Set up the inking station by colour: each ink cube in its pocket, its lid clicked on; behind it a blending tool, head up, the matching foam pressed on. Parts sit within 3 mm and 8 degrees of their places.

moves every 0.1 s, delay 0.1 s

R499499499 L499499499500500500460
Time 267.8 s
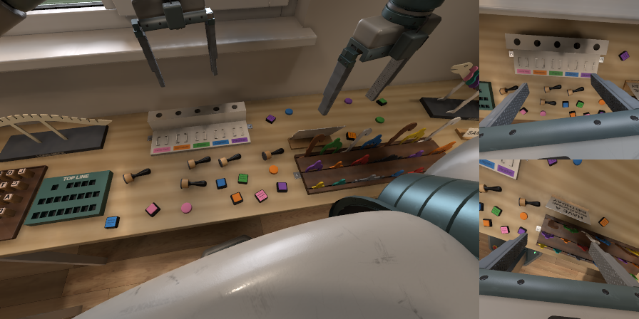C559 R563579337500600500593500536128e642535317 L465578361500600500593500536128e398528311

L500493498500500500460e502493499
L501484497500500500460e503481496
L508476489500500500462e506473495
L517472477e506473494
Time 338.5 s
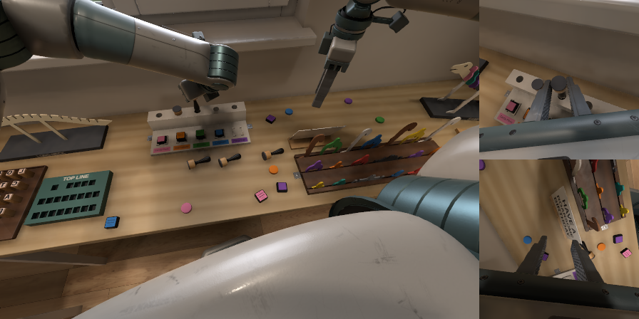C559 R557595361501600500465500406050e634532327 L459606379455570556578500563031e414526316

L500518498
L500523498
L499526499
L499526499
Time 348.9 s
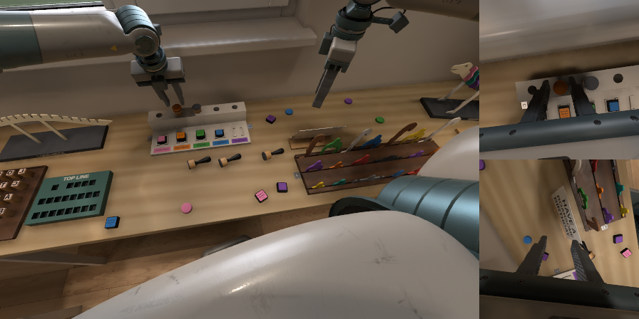C559 R557595361501600500465500406050e634532327 L442614378495596529599500516039e382534303

L500500499
L500503499
L499506499
L499509499
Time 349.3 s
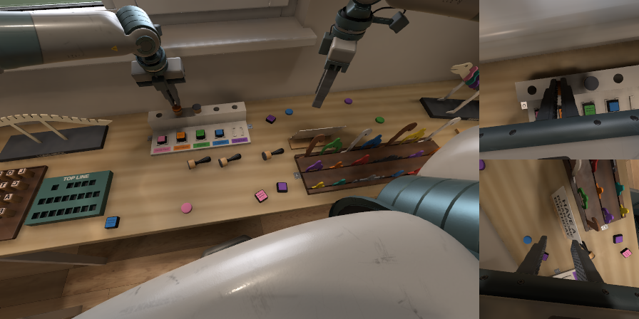C559 R557595361501600500465500406050e634532327 L442614378495596529599500516008e382534303

L499509499
L499509498
L499508498
L499502498e502499501
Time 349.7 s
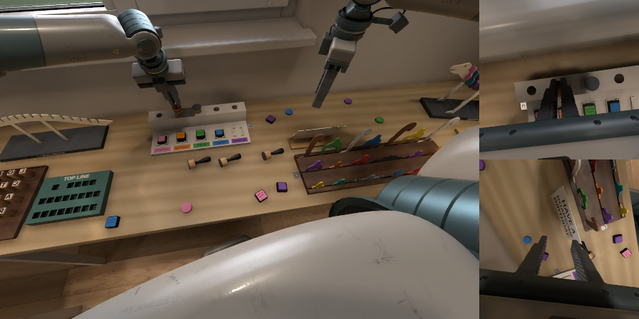C559 R557595361500600500465500406050e634532328 L442615379495595530599500516008e382535304

L499496498
L499495498
hold
hold
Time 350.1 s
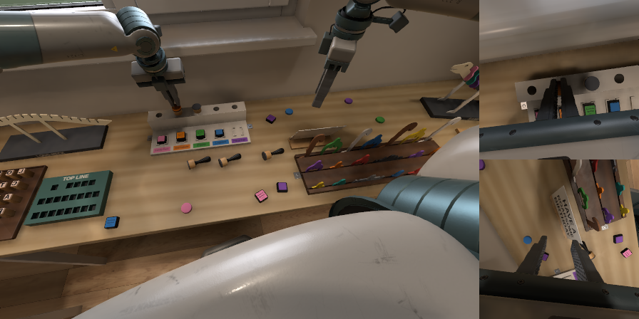C559 R557595361501600500465500406050e634532327 L442614378495596529599500516008e382534303

hold
hold
hold
L503492496500499500540
L508486491500497500540
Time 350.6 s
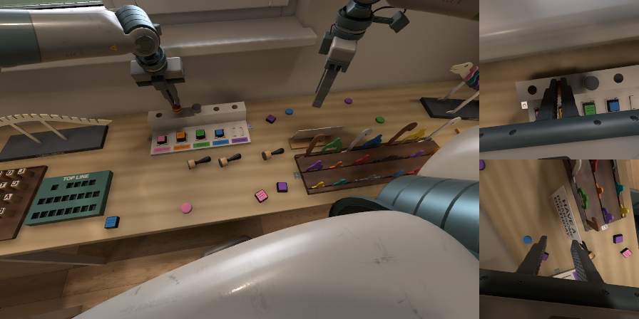C559 R557595361501600500465500406050e634532327 L442614378495596529599500516008e382533303

L518480479499488500534
L528481466497479499500
L539482455496470498500
L546484447495464498500e535480515
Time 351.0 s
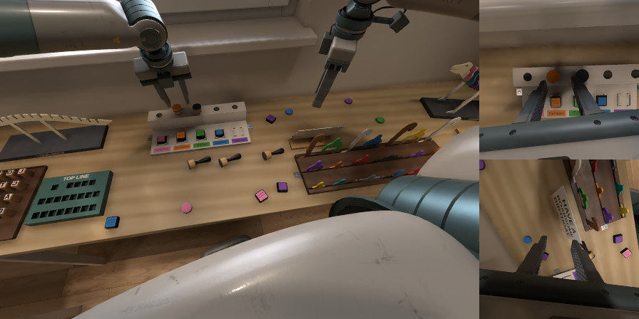C559 R557595361501600500465500406050e635532327 L449608371492596527595500531050e385529304

L550486443494461497500e539478515
L551489441494460496500
L552492440495460495500
L553496440496460495500
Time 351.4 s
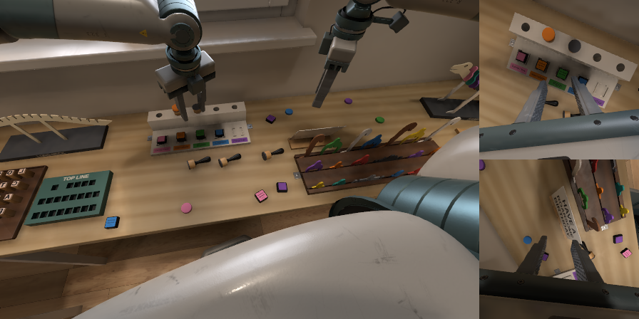C559 R557595361501600500465500406050e634532327 L465604353486598516573500569050e396522309

L553500440496460495500
L554505441497460494500
L553514442497460494500e539500512
L552522444498460493500
